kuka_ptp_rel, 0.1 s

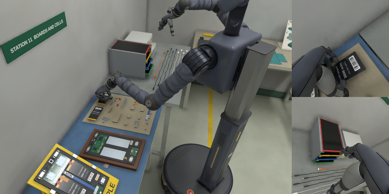R joints 109 27 -85 110 -106 93 -98, 504 -38 428, 0 0 -100, 100 0 0, 96, tips 15 -12 123, 21 106 124, 4 106 125, -13 107 122, -28 104 102. L joints 24 19 -3 71 -1 -65 36, 618 398 14, -2 -2 -100, -82 -57 3, 31, tips 15 -15 110, 15 -79 110, 6 -44 71, -10 -40 63, -21 -39 57. Torso joints 738. Base. Camera -428 1020 957, 57 -55 -61, -67 -74 5

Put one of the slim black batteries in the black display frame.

R: PTP_REL {A1 0.02, A2 0.04, A3 0.02, A4 0.08, A5 0.01, A6 0.02, A7 0.04}
L: PTP_REL {A1 -0.01, A2 0.18, A3 0.13, A4 0.96, A5 0.20, A6 -0.93, A7 -0.20}
L: GRIP(16.3)
L: SET_ring({ring_x 0.0, ring_y -1.0, ring_z -1.4})
L: SET_little({little_x -0.7, little_y -1.0, little_z -1.1})
